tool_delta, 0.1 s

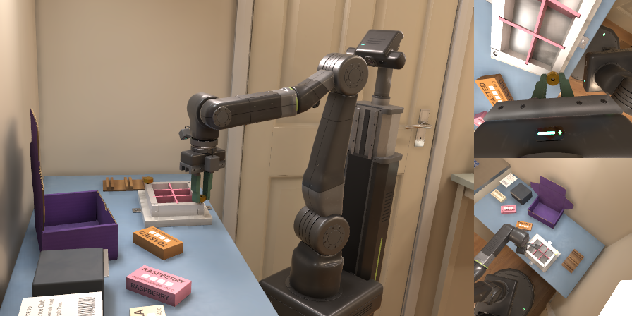R -62 418 1140, 0 100 0, 72 0 70, 24. Base. Camera 487, 2 26 96, 100 -7 0

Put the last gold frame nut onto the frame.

R500501500500500557476 B500500500
